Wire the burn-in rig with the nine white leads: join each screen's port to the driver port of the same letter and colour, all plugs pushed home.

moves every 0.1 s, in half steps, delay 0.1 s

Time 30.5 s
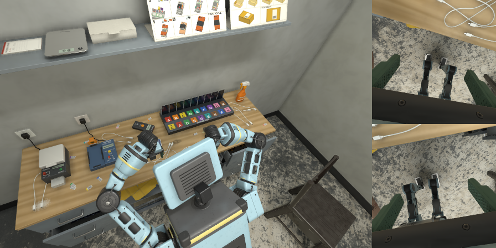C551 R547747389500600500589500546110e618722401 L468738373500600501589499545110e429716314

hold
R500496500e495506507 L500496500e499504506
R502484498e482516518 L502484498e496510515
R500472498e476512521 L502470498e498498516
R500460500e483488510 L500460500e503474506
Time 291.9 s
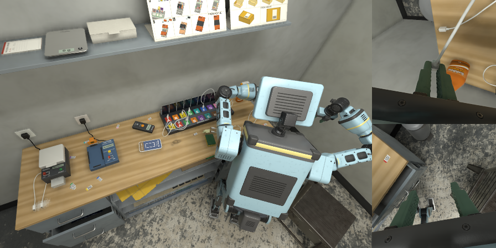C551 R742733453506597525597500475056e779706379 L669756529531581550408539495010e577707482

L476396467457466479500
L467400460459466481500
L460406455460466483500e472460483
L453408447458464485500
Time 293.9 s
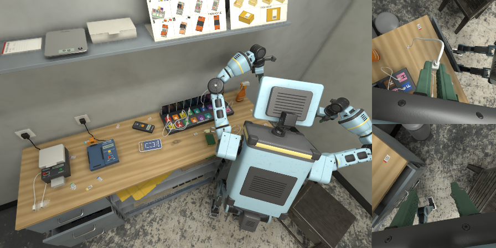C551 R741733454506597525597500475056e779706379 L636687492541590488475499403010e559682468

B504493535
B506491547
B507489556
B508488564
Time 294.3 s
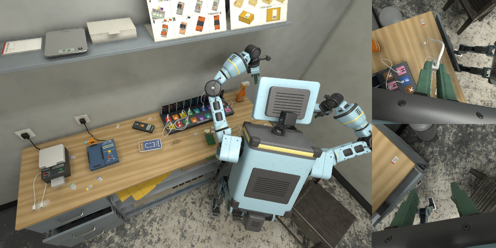C551 R736733465503597525599500485056e780706395 L627687493542590493485499401010e552682461

B508487570
B509486574
B509486575
B509486575
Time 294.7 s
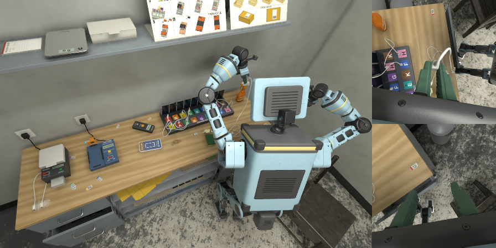C551 R720733487498597525600500506056e778706427 L608687492543590502505499400010e541682445

B509486572
B508487566
B507489559
B506490551
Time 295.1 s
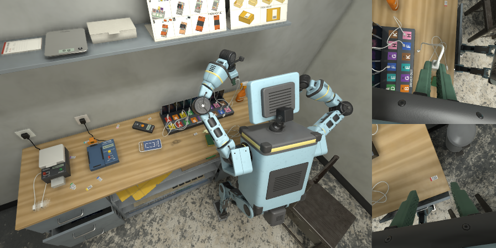C551 R698733505493597524596500528056e768706460 L588687486541590511527499404010e533682425

B505492540
B503495529
B502497517
hold
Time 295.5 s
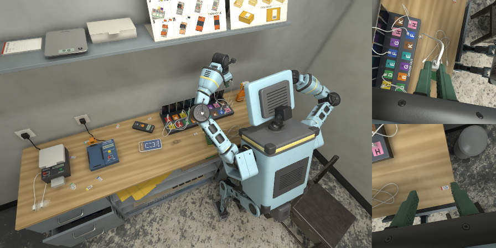C551 R684734514490597523592500540056e759706478 L578687480540590516539499408010e531682413

hold
hold
hold
hold
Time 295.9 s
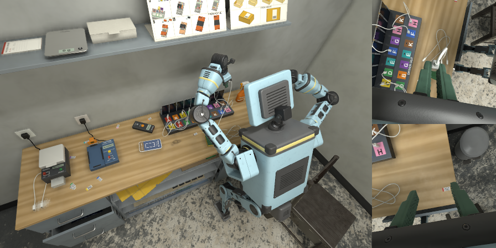C551 R683733515489597523591500541056e758706479 L577687480539590516540499408010e531682413

R491504495500496500500 L508498501
R480508486500494502503 L517494504
R465514476502488504500e489506511 L527488505
R450518470503484506503e484504516 L533486506
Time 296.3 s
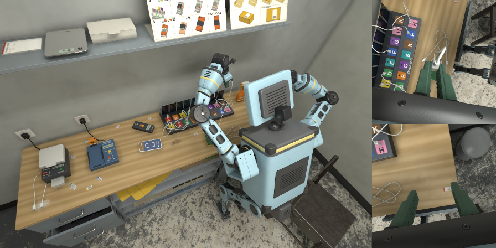C551 R681734513488597523590501543059e758706480 L578686480539590516540499408010e532681413

R435526460503478506500e476500521 L537486507502498502500
R426528453505474507503 L537486507
R419532448505474507500 L531488504
R417532448505474507503 L521492503
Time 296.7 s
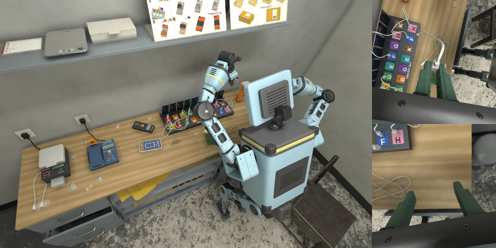C551 R667740505481595523582503557065e753707484 L586683481538591517541500409010e536678416

R419530450505472509500e453492528 L508496503
R419530448507472509503e449490529
R419532450509474509500e439490530
R419532448509474509503e433492530
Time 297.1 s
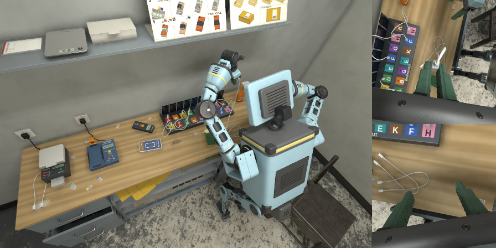C551 R649746494470593523569504572071e742705491 L589682482539591517541500409010e538677417

R421530449509474509500e429496529 L500500500
R421530451509474507500e421498528
R430528456507478507500e426500521
R443522465507482507500
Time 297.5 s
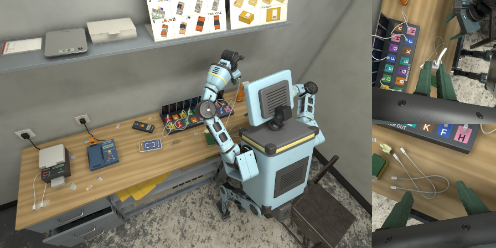C551 R631754483461589522553502585074e725703498 L589682482539591517541500409010e538677417

R461514475507486505500
R476508483504492503503
R489506491
hold
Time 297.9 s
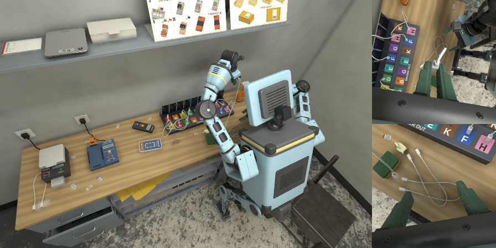C551 R622757477455587522544500590077e715704501 L589682482539591518541500409010e538677417

hold
hold
hold
hold
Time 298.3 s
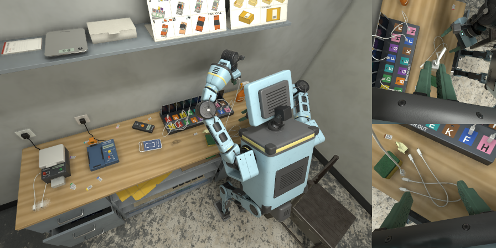C551 R621757477455587522544500590077e714704501 L589682482539591518541500409010e538677417

hold
hold
hold
hold
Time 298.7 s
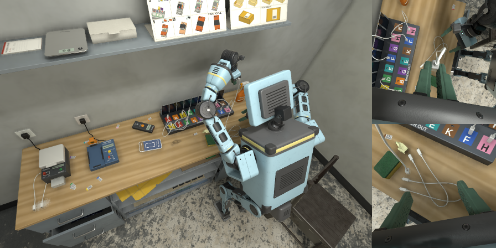C551 R621757477455587522544500590077e714704501 L589682482539591518541500409010e538677417

hold
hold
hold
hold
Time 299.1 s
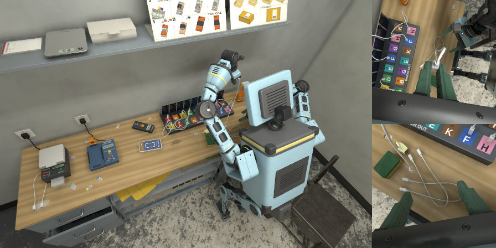C551 R621757477455587522544500590077e714704501 L589682482539591518541500409010e538677417

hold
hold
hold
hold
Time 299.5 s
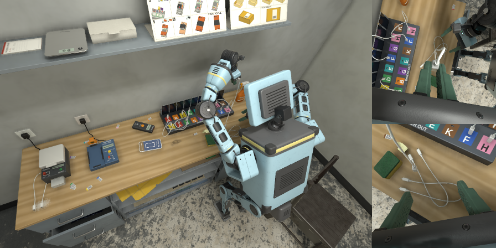C551 R621757477455587522544500590077e714704501 L589682482539591518541500409010e538677417

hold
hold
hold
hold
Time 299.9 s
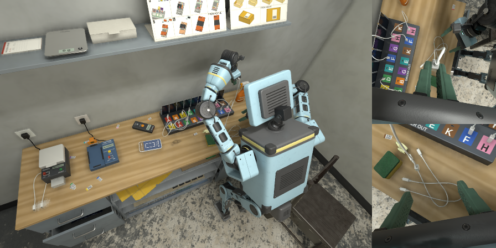C551 R621757477455587522544500590077e714704501 L589682482539591518541500409010e538677417

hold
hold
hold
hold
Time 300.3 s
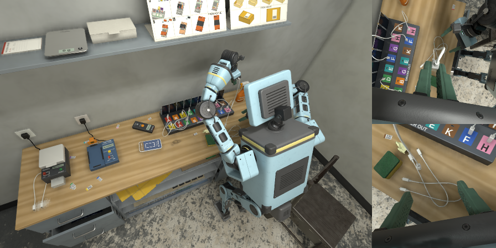C551 R621757477455587522544500590077e714704501 L589682482539591518541500409010e538677417

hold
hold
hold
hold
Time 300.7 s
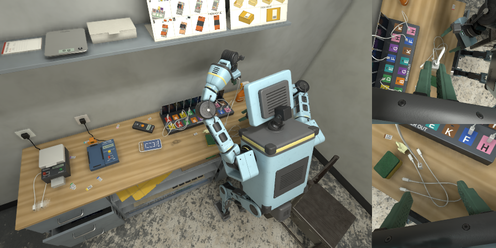C551 R621757477455587522544500590077e714704501 L589682482539591518541500409010e538677417

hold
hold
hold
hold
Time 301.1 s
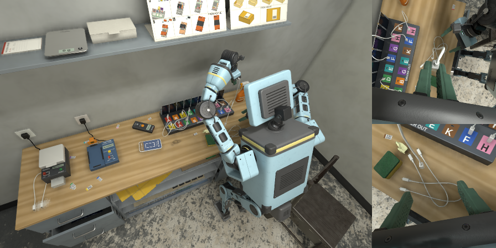C551 R621757477455587522544500590077e714704501 L589682482539591518541500409010e538677417

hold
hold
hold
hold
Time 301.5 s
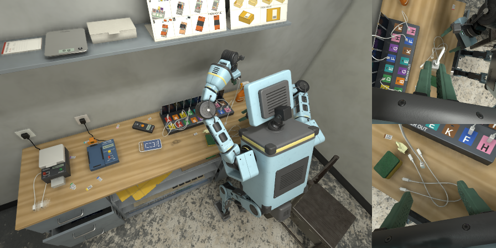C551 R621757477455587522544500590077e714704501 L589682482539591518541500409010e538677417

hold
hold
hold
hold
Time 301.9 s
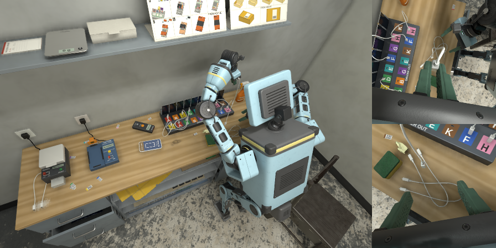C551 R621757477455587522544500590077e714704501 L589682482539591518541500409010e538677417

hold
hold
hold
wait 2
R496504502500490498500
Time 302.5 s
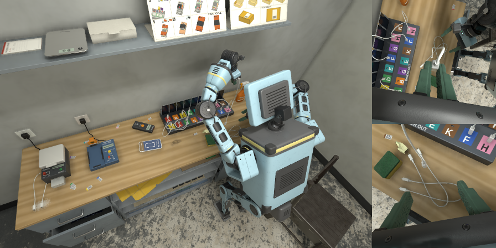C551 R621757477455587522544500590077e714704501 L589682482539591518541500409010e538677417

R491510505499480494497
R485518510499466492500
R479526513497452492500
R476530515497444492500
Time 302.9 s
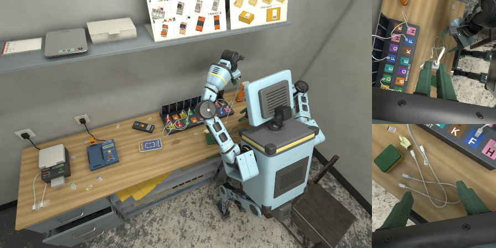C551 R620760478456588515530499596074e715706502 L589682482539591518541500409010e538677417

R474530515497440494500e487530508
R472530516498438500500e487532508
R474530515499438504497
R476532515497438506500
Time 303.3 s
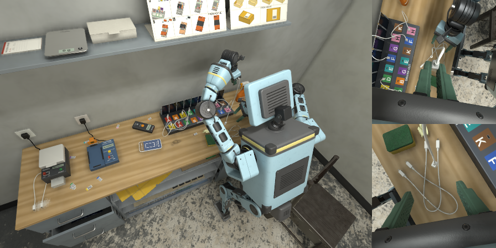C551 R614766481458590492486502599074e713714503 L589682482539591518541500409010e538677417

R474530515497440508500
R474530515496440513500
R474532515496440517500
R475530513497444521500e468550500
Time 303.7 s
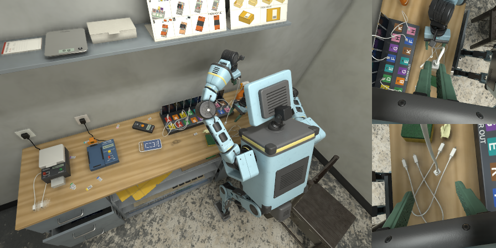C551 R608773484461587470443503582071e707725505 L589682482539591518541500409010e538677417

R477526513495450521497e466544498
R483520510496462517500e473534497
R489514505498476512500e482524498
R494506503499488506500
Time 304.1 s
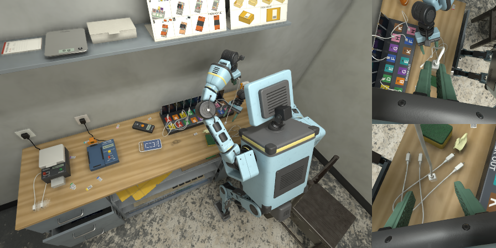C551 R604779487464580452417496556068e701735505 L589682482539591517541500409010e538677417

hold
hold
hold
R498506498502500500494
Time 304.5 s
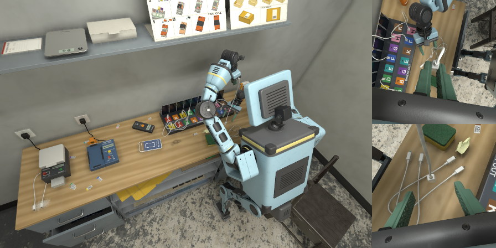C551 R603779487464578449414494551068e699736505 L589682482539591518541500409010e538677417

R495512495502500498479
R493518489502498498500
R492520485502498498484
R490518481501498496500
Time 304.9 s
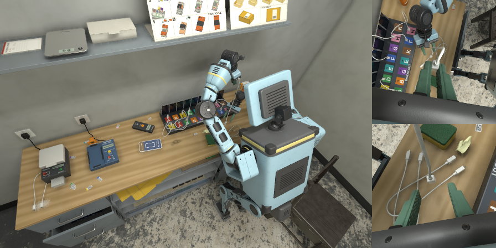C551 R602782486465579450414494551047e698737505 L589682482539591518541500409010e538677417

R489514479502500498493
R490508481
R492504483500500500497
R492500487
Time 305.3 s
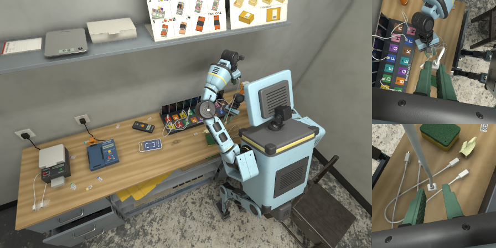C551 R600785482467580451414495550029e695738504 L589682482539591518541500409010e538677417

R495500491
hold
R500500498
R500500500500500500492
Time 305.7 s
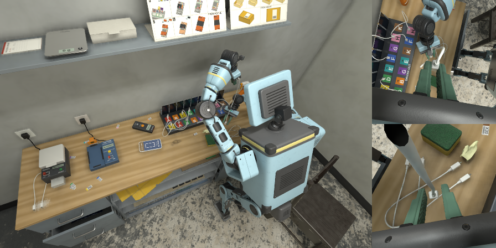C551 R598785480467580451414495550026e694738504 L589682482539591518541500409010e538677417

hold
R500500500500500500482
hold
hold
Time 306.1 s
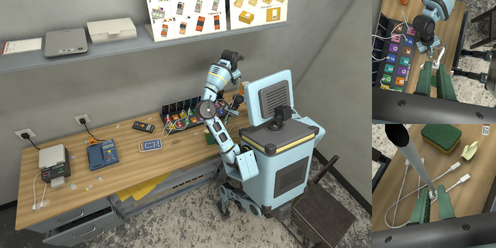C551 R598785480467580451414495550013e694739504 L589682482539591518541500409010e538677417

hold
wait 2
R503498510501506496500 L500502504
R507494521503514492500 L501506508
R511490537504524485500e513466504 L502510514
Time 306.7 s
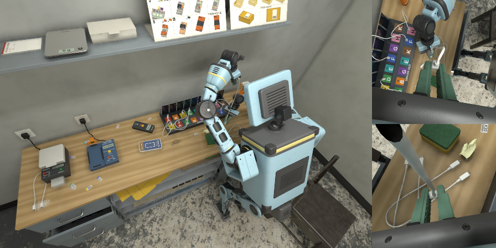C551 R599784481467581452415497553013e694738504 L589683482539591518541500409010e538677417

R517486552506536481500 L503514522502500500500
R520482566507546477500 L503518528
R523480574507554475500 L502520532502498500500
R524478578507558477500 L502520532
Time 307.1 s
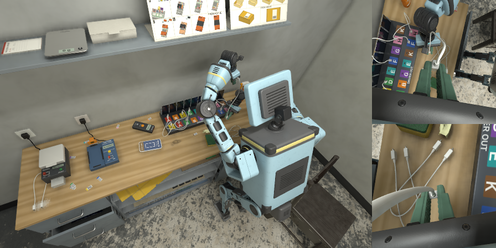C551 R603781493468588466435505576013e697730505 L590686487539590518541501409010e540679420

R524478578510558481500e518454500 L504522532504500500500e508504513
R524478578510558485500e518454498 L504522532
R526476579510562487500 L502520532502498500500
R524478578509562491500 L502522534502498502500
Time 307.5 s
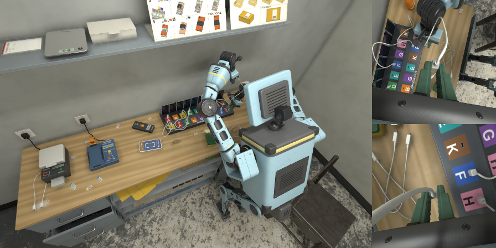C551 R608776511470594487475506597013e701721505 L590690494539590520542502409010e541680423

R520480578509562495500 L504522534
R514484579510562497500 L504520534504500500500
R504486578510562501500e488478498 L504520532
R489496576513560504500e475482497 L504520532502498500500
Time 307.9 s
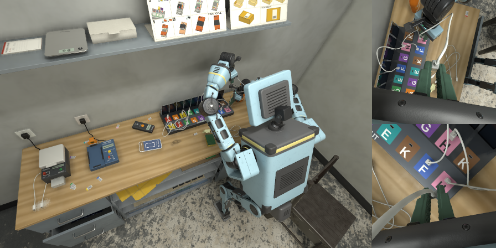C551 R612772528472596508523499597013e703715504 L591695502539590522542504409010e544683427

R479500577513560506500e467488496 L502522534502498500500
R473512572511560511500 L502522532504498500500
R472522566512562515500 L502522532
R475536556512558517500 L504520532502500500500
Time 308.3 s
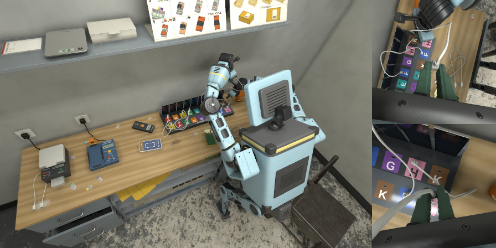C551 R608773545475592529564493576013e696713504 L592700509539589524543506410010e547685431

R480548547512554519500 L504522534502500500500
R486554534512544517500 L504520534
R491556521510532515500e480528500 L504520532504500500500
R493548511505520509500e486518498 L503518528
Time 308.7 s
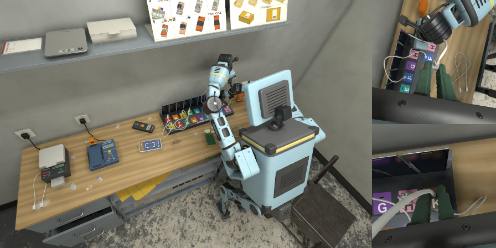C551 R604783554478586547588497547013e689719504 L593705516539589525543507410010e551688435

R497538504503510506500 L501514522502498500500
R498522502 L502508516
R502518498 L501510510
L501504506
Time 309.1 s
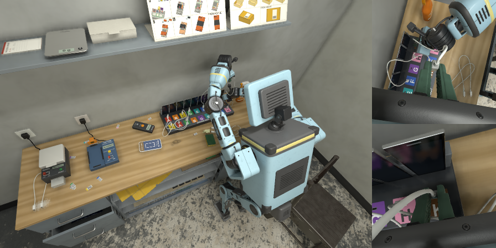C551 R604791555478584550591500541013e686723504 L594708521539588527544508411010e554690438

hold
R500500500
hold
R500502500498500500500
R500504500496502499500
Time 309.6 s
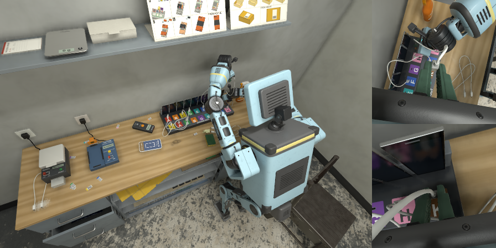C551 R604791555478584550591500541013e686723504 L594708521539588527544508411010e554691438

R500508500496502499500
R500514500
R500516498498500500500
R501510494
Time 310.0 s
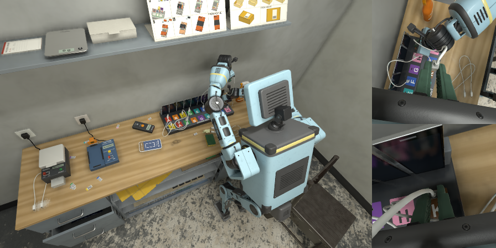C551 R604793555479585548591500540013e685724504 L593708521539588527544508411010e554691438

R503508490
R501510492
R496508499
R494510497
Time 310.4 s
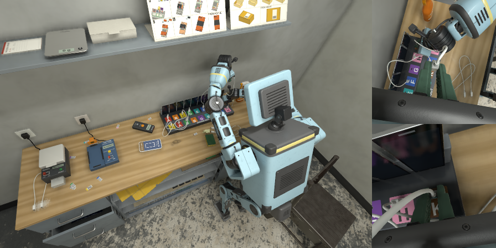C551 R604793554478585548592500540013e686725504 L594708521539588527544508411010e554691438

R492512497
R498520500
R504530501
R504544501
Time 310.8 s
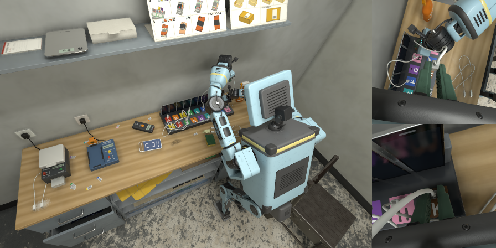C551 R604794554478585548592500540013e685725504 L594708521539588527544508411010e555691438

R502556500
R502558500
hold
hold
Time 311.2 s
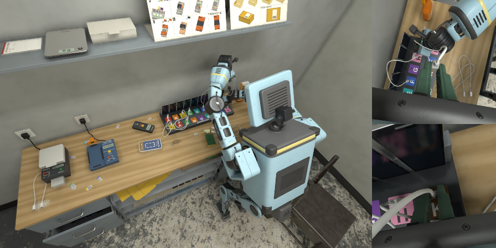C551 R604795554477584550592501540013e686726504 L594707520539588527544508411010e554691438

hold
R502554502
R502556502
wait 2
R502530500e492504499
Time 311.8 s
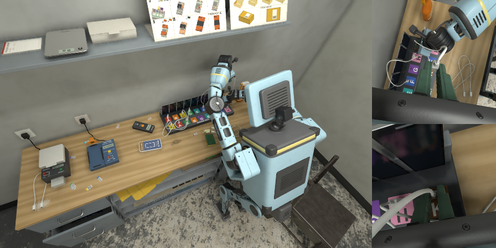C551 R604795554477584550592501540013e686727504 L594707520539588527544508411010e554691438

R500506500
R500500500
hold
hold
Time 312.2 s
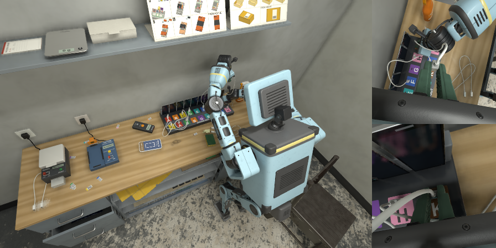C551 R604795554479585548592500540013e686725504 L593708522539588527544508411010e554691438

hold
R500500500500500500510
R500500500500500500507
hold
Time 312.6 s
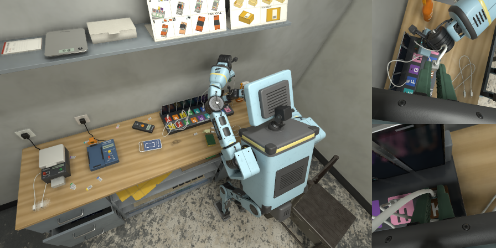C551 R604795554479585548592500540014e685725504 L594708521539588527544508411010e554690438

hold
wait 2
R501496496500500500504
R503488492500500500507 L500500500
R506472483
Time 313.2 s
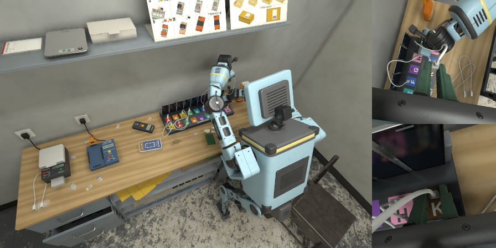C551 R604794554479585548591500540021e686725504 L593708521539588527544508411010e554690438

R511454476
R522438465e534452502
R533428458
R549430458 L502502500
